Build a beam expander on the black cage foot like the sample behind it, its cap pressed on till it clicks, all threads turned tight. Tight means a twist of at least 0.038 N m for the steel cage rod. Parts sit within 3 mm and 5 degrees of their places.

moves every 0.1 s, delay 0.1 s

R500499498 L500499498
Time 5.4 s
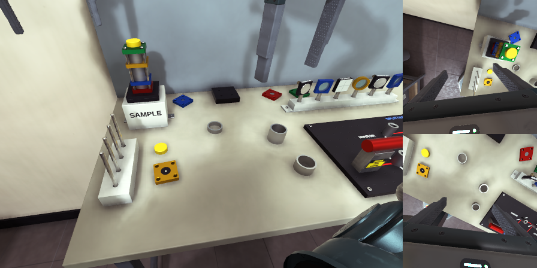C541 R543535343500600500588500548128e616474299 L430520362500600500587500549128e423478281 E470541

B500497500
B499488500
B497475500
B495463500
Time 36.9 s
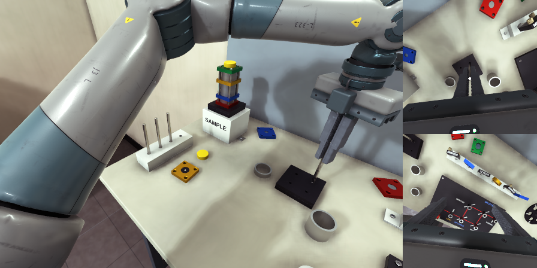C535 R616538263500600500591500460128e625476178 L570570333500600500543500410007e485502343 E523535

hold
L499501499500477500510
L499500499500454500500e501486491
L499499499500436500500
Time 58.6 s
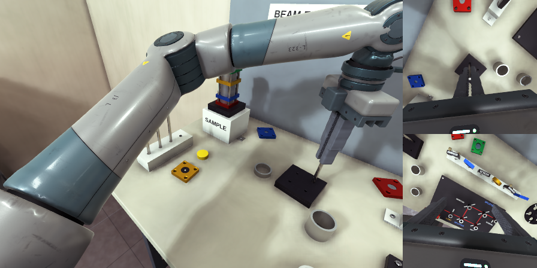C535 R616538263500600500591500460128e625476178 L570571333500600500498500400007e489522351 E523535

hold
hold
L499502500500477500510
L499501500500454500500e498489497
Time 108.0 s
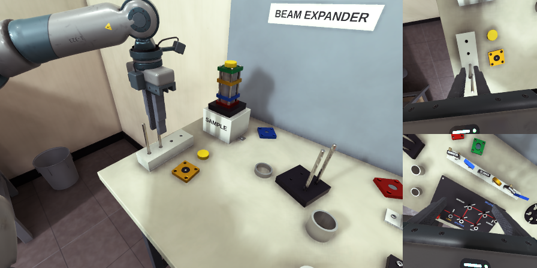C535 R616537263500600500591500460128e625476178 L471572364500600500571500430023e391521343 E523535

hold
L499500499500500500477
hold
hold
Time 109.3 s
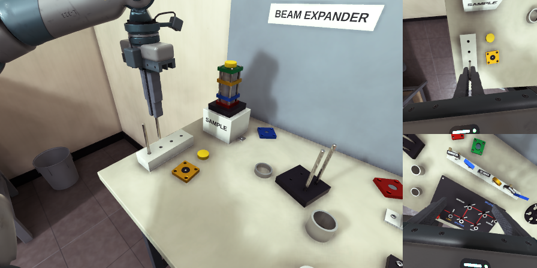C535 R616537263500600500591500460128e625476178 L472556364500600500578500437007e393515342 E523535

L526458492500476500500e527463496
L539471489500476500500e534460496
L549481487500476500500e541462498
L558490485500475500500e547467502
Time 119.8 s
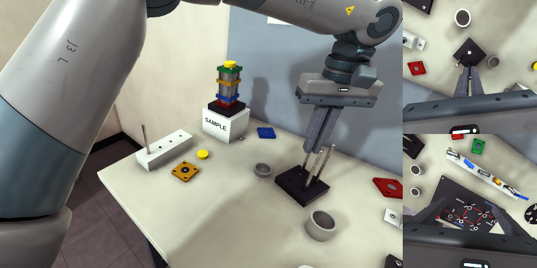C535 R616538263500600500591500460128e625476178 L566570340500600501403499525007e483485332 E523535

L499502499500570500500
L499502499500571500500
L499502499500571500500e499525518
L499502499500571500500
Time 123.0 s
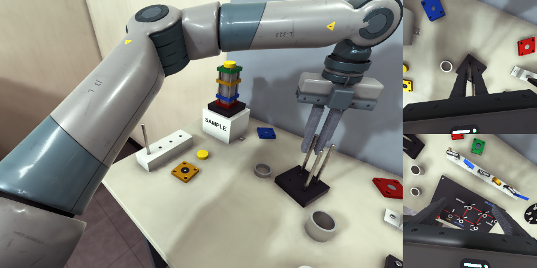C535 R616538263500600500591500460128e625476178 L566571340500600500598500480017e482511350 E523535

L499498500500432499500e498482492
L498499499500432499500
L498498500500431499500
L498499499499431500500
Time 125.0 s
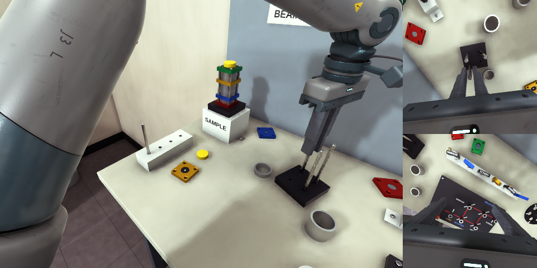C535 R616538263500600500591500460128e625476178 L566570340500600500415500447017e485478323 E523535

L499499500500453500500
L498500500500477500483e503500498
L498500500500512500500e492513521
L498501500500540500500
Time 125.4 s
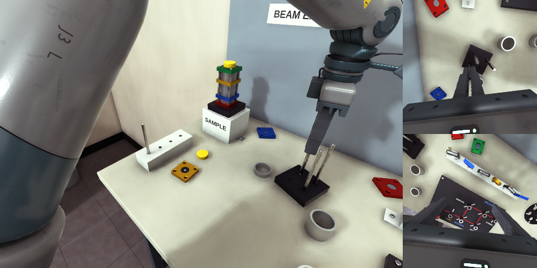C535 R616538263500600500591500460128e625476178 L566570340500600500449500414007e489474317 E523535

L498502500500558500500
L499502500500566500500
L499502500500569500500
L499502500500570499500
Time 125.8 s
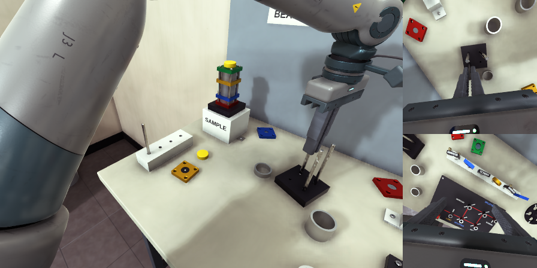C535 R616538263500600500591500460128e625476178 L566570340500600500413500450007e485480326 E523535

L499502500500570499500
L499502500500569499500
L499502500500569499500
L499502500500570499500
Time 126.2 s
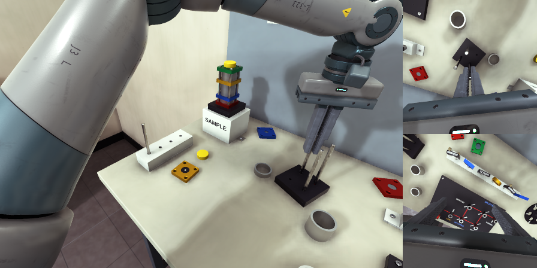C535 R616538263500600500591500460128e625476178 L566570340500600500406500535007e482487335 E523535

L499502500500570500500e498524518
L500502499500570500500
L500502499500570500500
L500502499500570499500
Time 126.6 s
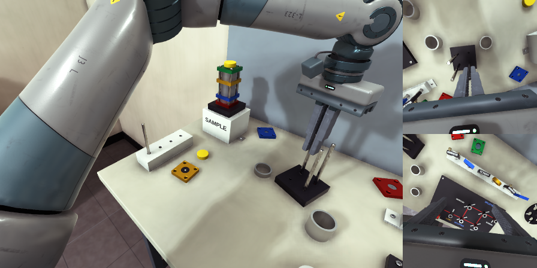C535 R616538263500600500591500460128e625476178 L566570340500600500458500591007e481495340 E523535

L499502499500570500500
L499502499500570500500e501522513
L499502499500570500500
L499502499500569500500e501517509
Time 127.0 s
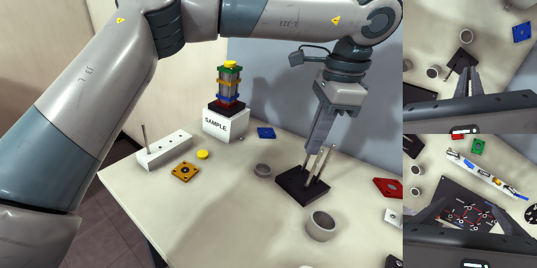C535 R616538263500600500591500460128e625476178 L566570340500600500534500594007e481502345 E523535

L499502499500568500500e501515507
L498502499500568500500
L498502499500568500500
L498502499500569500500e502517507
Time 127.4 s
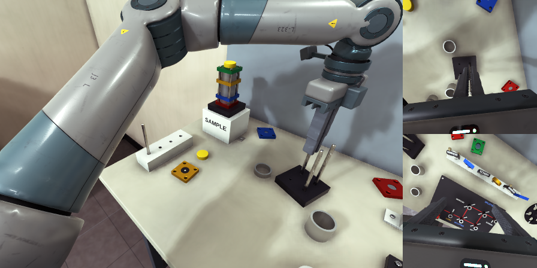C535 R616538263500600500591500460128e625476178 L566571340500600500590500544007e481507348 E523535

L498502499500569500500
L498502499500570500500
L498502499500570500500
L498502499500570500500
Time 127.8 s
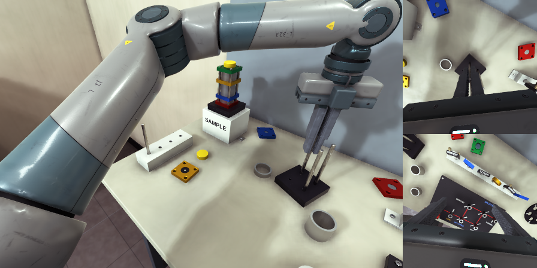C535 R616538263500600500591500460128e625476178 L566570340500600500598500479007e481512350 E523535

L499502499500570500500
L499502499500567500500e502517505
L498502499500550499500
L498502499500529499500
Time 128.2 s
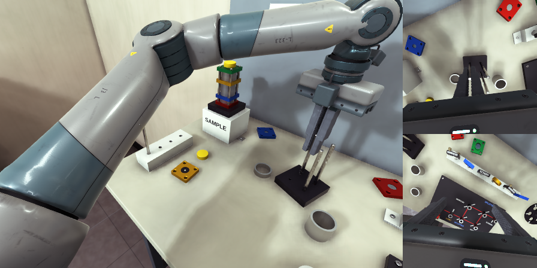C535 R616538263500600500591500460128e625476178 L566570340500600500547500412007e483517351 E523535

hold
hold
hold
hold
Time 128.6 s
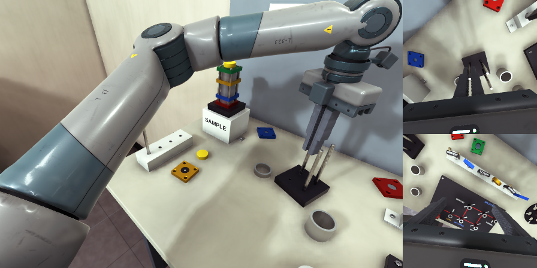C535 R616538263500600500591500460128e625476178 L566570340500600500532500405007e483518352 E523535

L498501499500479500510
L498501499500458500500
L498501499500440499500e496488497
L498500499500434499500
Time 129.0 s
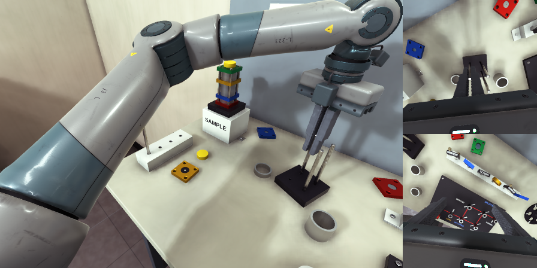C535 R616538263500600500591500460128e625476178 L566570340500600500556500417007e483517351 E523535

L498500499500432500500
L499499499500431500500
L499498499500431499500e498482493
L499498500500431499500
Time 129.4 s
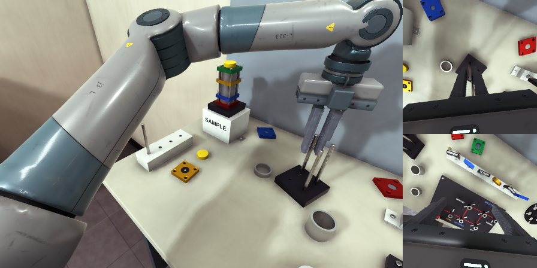C535 R616538263500600500591500460128e625476178 L566571340499600500598501480017e482513350 E523535

L498499500500431499500
L499499500500431500500
L499499499500432500500
L499499499500432500500e500481490
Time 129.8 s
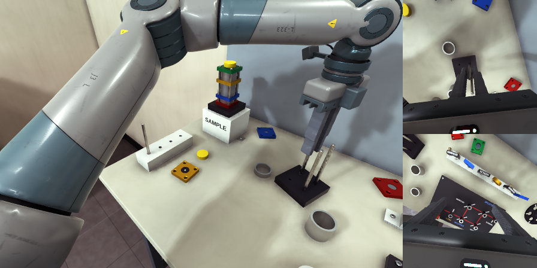C535 R616538263500600500591500460128e625476178 L566570340500600500584500555017e481507348 E523535

L498499499500432499500
L498499500500431499500
L499499500500431499500
L499499500500431500500e502480486
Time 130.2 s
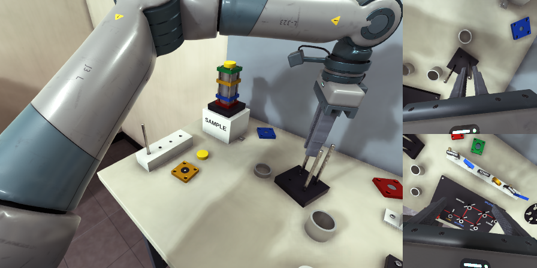C535 R616538263500600500591500460128e625476178 L566571340500600500521500598017e480500344 E523535

L499498499500431500500
L499499499500432499500
L499499499500432499500e504479483
L498499500500432499500
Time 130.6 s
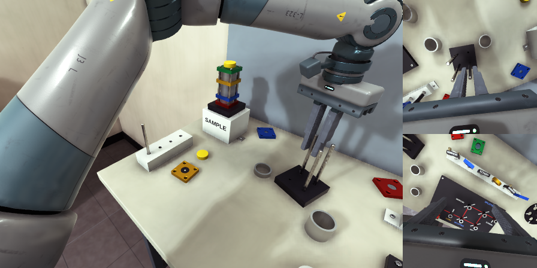C535 R616538263500600500591500460128e625476178 L566571340500600500455500589017e481494340 E523535

L498499500500431500500
L499499500500431500500
L499499499500431500500e509479477
L499498500500432500500
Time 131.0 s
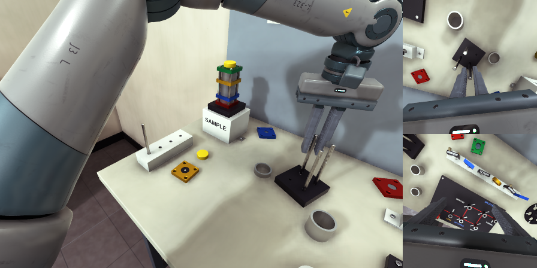C535 R616538263500600500591500460128e625476178 L566571340500600500402500522017e482486334 E523535

L499498499500432500500
L499499500500432499500
L499499500500431499500
L498499500500435500500
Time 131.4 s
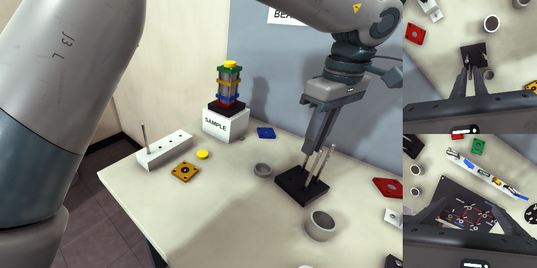C535 R616538263500600500591500460128e625476178 L566571340500600500415500447017e485479325 E523535

L498499500500453500500
L499499500500478500483
L499500499500513500500
L499501500500542500500
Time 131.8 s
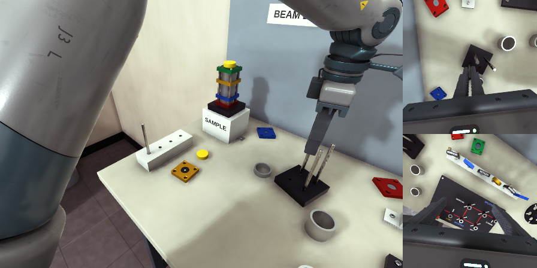C535 R616538263500600500591500460128e625476178 L566570340500600500449500414007e487475319 E523535

L499502500500562500500
L498502500500570500500
L499502500500573500500
L499502500500573500500
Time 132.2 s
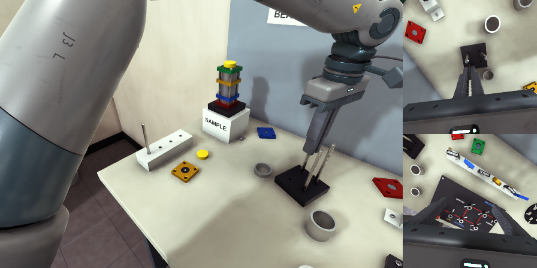C535 R616538263500600500591500460128e625476178 L566570340500600500407500463007e485480326 E523535

L499502500500573499500
L499502499500574499500
L499502499500574499500
L499502499500574500500e497526521
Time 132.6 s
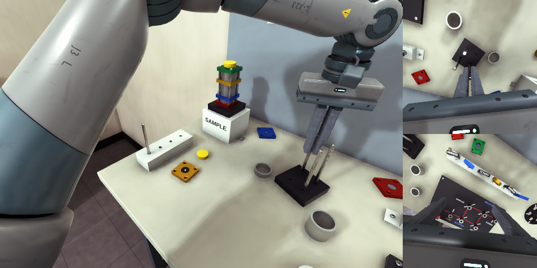C535 R616538263500600500591500460128e625476178 L566571340500600500410500543007e482488335 E523535

L499502499500574500500
L499502499500574500500
L499502499500573500500e500525516
L499502499500573500500
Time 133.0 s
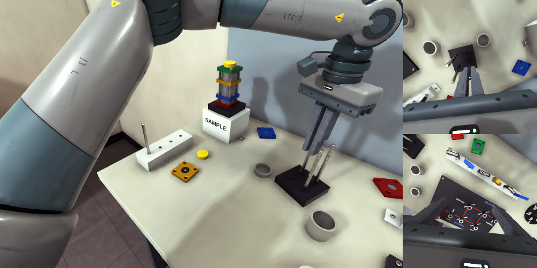C535 R616538263500600500591500460128e625476178 L566571340500600500471500596007e481496341 E523535

L499502499500574500500
L499502499500574500500
L499502499500574500500e502523512
L498502499500574500500
